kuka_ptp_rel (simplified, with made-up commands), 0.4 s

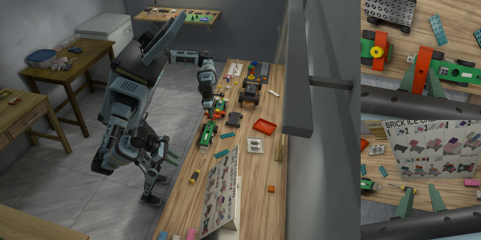R joints 7 50 57 130 -101 93 -3, 373 -493 255, 67 15 -72, 22 -98 0, 32. L joints 108 20 -92 106 -109 86 81, 473 29 118, 21 -2 -98, -11 -99 0, 25. Torso joints 421. Base. Camera 595 -1219 1127, -20 74 -64, 97 22 -4

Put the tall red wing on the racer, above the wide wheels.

L: PTP_REL {A1 -0.90, A2 -0.05, A3 -0.65, A4 -0.35, A5 -1.07, A6 -0.73, A7 -0.02}
L: GRIP(17.0)
